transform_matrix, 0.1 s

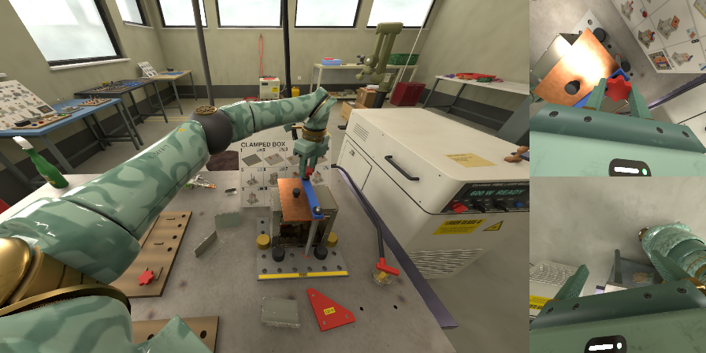R 266 -481 252, -1 0 -100, -91 42 1, 110. L 630 194 271, 0 0 -100, 96 -29 0, 39. Base. Head 33 37. Camera 149 47 611, 67 44 -60, 55 -84 0
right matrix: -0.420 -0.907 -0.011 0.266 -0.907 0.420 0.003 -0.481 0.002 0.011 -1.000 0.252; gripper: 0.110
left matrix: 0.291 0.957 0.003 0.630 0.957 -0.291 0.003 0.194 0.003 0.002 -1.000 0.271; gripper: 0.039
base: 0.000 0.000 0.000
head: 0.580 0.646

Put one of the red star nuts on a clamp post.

right matrix: -0.420 -0.907 -0.011 0.267 -0.907 0.420 0.002 -0.480 0.003 0.011 -1.000 0.252
left matrix: 0.687 0.726 0.001 0.631 0.726 -0.687 0.006 0.195 0.005 -0.003 -1.000 0.269; gripper: 0.031
